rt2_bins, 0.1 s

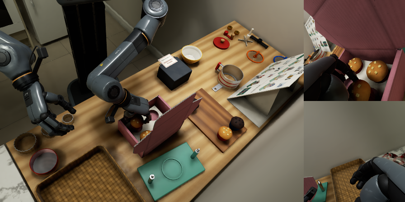R 637 -225 238, 29 64 -71, 91 -41 0, 40, tips 17 19 124, 26 75 125, 6 75 125, -13 40 67. L 631 7 76, -4 4 -100, -31 -95 -2, 31, tips 16 -12 123, 26 -75 125, 6 -43 69, -13 -41 61. Base. Camera 987 -207 819, -46 33 -82, 42 90 13

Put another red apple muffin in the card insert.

0 128 128 128 128 128 128 149 128 128 128 128 128 128 128 128 128 128 128 128 128 128 123 128 128 128 212 128 128 128 128 128 128 128 128 128 128 128 128 128 128 128
